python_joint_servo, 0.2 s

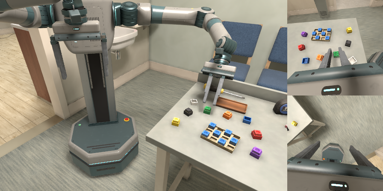R joints 104 11 -86 85 -77 97 -104, 602 29 228, 0 0 -100, 0 -100 0, 128. L joints 72 85 -83 98 112 -42 -38, 608 516 59, 53 -42 -74, -62 -79 0, 30. Torso joints 640. Camera 1201 121 498, -83 15 -53, 18 98 0
right.servo_j([1.809, 0.190, -1.504, 1.487, -1.346, 1.699, -1.821])
right.gripper.move(0.128)
left.servo_j([1.252, 1.482, -1.445, 1.704, 1.955, -0.741, -0.672])
left.gripper.move(0.030)
torso.move(0.640)

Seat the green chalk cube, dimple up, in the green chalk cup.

left.servo_j([1.322, 1.499, -1.376, 1.726, 1.932, -0.867, -0.595])
left.gripper.move(0.060)
